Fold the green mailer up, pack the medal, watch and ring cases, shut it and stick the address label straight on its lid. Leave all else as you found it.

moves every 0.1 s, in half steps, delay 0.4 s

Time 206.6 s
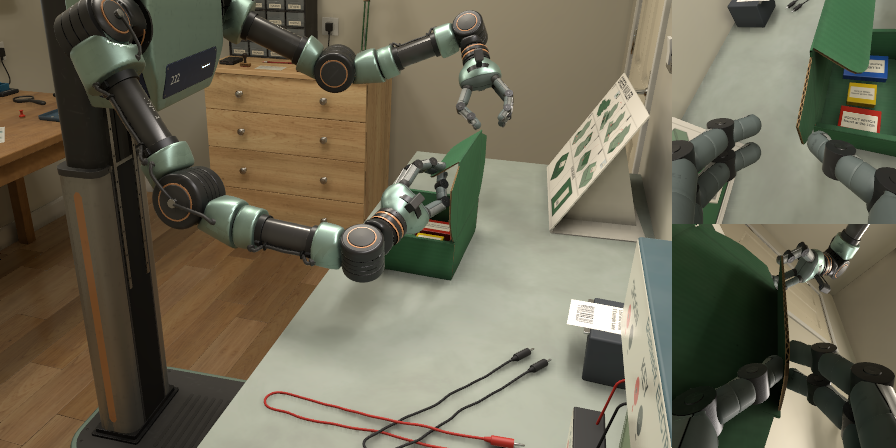C525 R542606530562473574441423522000t500493643i512508645m488506645e431614514 L578600594509566425404525510034t500526645i512475647m488475646e496584649

R496474501522500560500
R498472500524500560500
R498470500524500560500
R500478500518500549500
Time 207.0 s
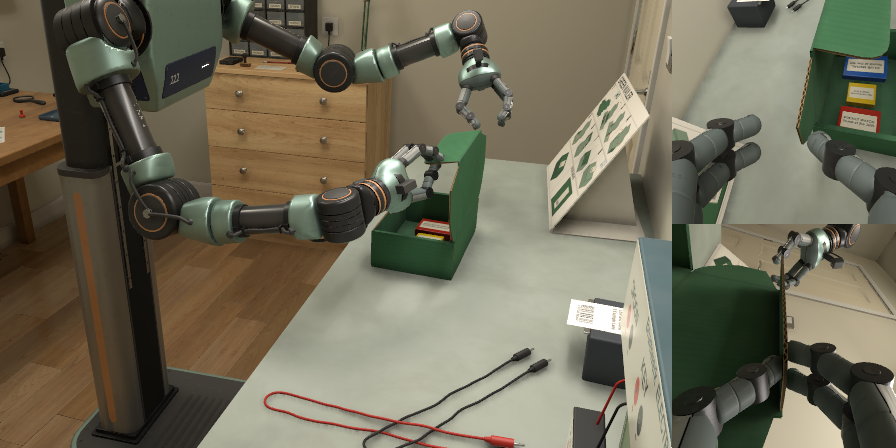C525 R541601530571492570482402507000t500493643i512507645m488506645e424617513 L578600594509566425404525510034t500526645i512475647m488475646e496584649

R500486500510500527500
hold
Rt500518491i500483491m500484492
hold
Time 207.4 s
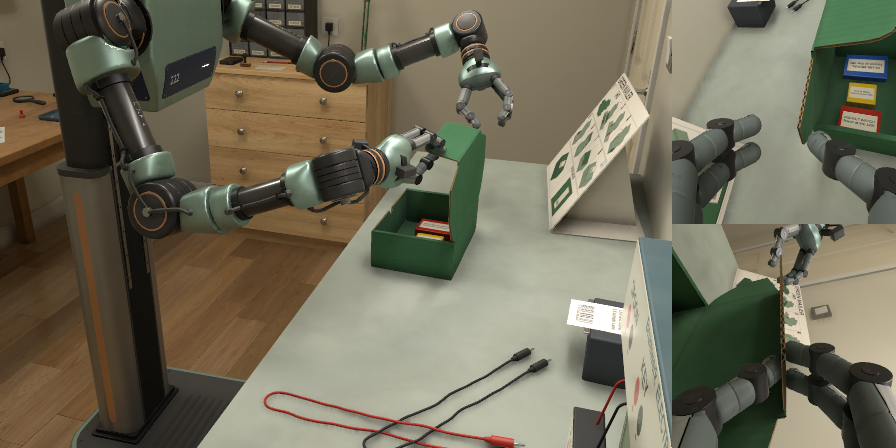C525 R541596530570510570523403491000t500492643i512507645m488506645e427615510 L578600594509566426404526510034t500526645i512475647m488475646e496584649

hold
Rt500510495i500490495m500491496
Rt500501500i500499500m500499500
Rt500499500i500501500m500501500
Rt500498500i500502500m500502500
R498498502t500498499
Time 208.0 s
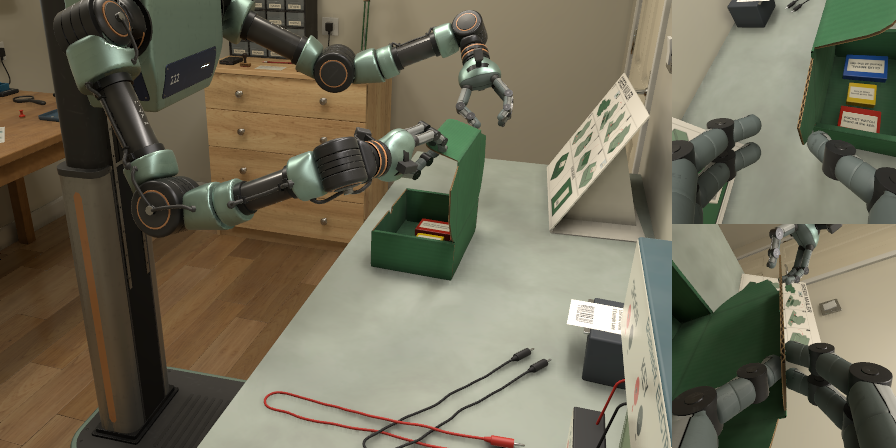C525 R541596530570511570526404490000t500491644i512508645m488507646e427615510 L578600593509566426404526510034t500526645i512475647m488475646e496584649

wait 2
Rt500501500
Rt500494501i500508500m500509500
Rt500492502i500509501m500510501
Rt500492502i500508501
Rt500495501i500505501
Rt500497501m500503500
